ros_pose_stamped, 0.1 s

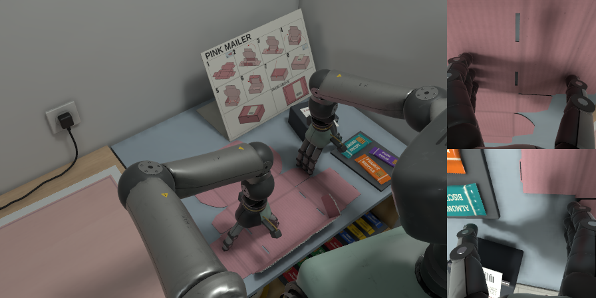R 675 -282 33, 6 -20 -98, -29 93 -21, 126, tips 0 -76 145, 23 70 148, 0 70 148, -23 74 147. L 498 33 18, 8 1 -100, -26 97 -1, 126, tips 0 76 145, 23 -74 146, 0 -74 146, -23 -74 147. Base. Camera -78 323 1059, 63 -23 -74, -35 -94 0
right_pose: {position: {x: 0.6747, y: -0.2820, z: 0.0329}, orientation: {x: -0.151, y: 0.983, z: -0.104, w: 0.015}}
right_gripper: {position: 0.1261}
right_thumb: {thumb_x: 0.0000, thumb_y: -0.0756, thumb_z: 0.1452}
right_index: {index_x: 0.0230, index_y: 0.0703, index_z: 0.1480}
right_middle: {middle_x: 0.0000, middle_y: 0.0699, middle_z: 0.1481}
right_ring: {ring_x: -0.0230, ring_y: 0.0737, ring_z: 0.1467}
left_pose: {position: {x: 0.4983, y: 0.0325, z: 0.0182}, orientation: {x: -0.130, y: 0.991, z: 0.000, w: 0.039}}
left_gripper: {position: 0.1261}
left_thumb: {thumb_x: 0.0000, thumb_y: 0.0757, thumb_z: 0.1448}
left_index: {index_x: 0.0230, index_y: -0.0741, index_z: 0.1463}
left_middle: {middle_x: 0.0000, middle_y: -0.0745, middle_z: 0.1463}
left_ring: {ring_x: -0.0230, ring_y: -0.0740, ring_z: 0.1466}
base: {forward: 0.0000, left: 0.0000, turn_left: 0.000}

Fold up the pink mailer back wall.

right_pose: {position: {x: 0.6753, y: -0.2789, z: 0.0445}, orientation: {x: -0.152, y: 0.983, z: -0.102, w: 0.014}}
right_thumb: {thumb_x: 0.0000, thumb_y: -0.0755, thumb_z: 0.1453}
right_index: {index_x: 0.0230, index_y: 0.0750, index_z: 0.1464}
right_middle: {middle_x: 0.0000, middle_y: 0.0751, middle_z: 0.1465}
right_ring: {ring_x: -0.0230, ring_y: 0.0736, ring_z: 0.1468}
left_pose: {position: {x: 0.4966, y: 0.0353, z: 0.0035}, orientation: {x: -0.131, y: 0.990, z: 0.032, w: 0.042}}
left_thumb: {thumb_x: 0.0000, thumb_y: 0.0721, thumb_z: 0.1462}
left_index: {index_x: 0.0230, index_y: -0.0557, index_z: 0.1525}
left_middle: {middle_x: 0.0000, middle_y: -0.0743, middle_z: 0.1463}
base: {forward: -0.0001, left: 0.0002, turn_left: 0.000}
